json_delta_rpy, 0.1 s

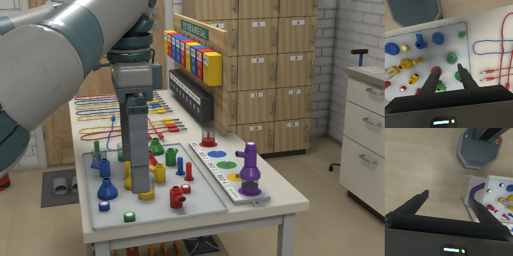R 445 -348 251, 0 0 -100, 0 100 0, 128. L 501 292 96, 1 0 -100, 0 100 0, 56. Base. Camera 379 -1045 540, 21 93 -31, 97 -23 -1

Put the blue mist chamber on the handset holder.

{"left": {"position": {"x": -19.7, "y": -3.9, "z": -0.2}}}
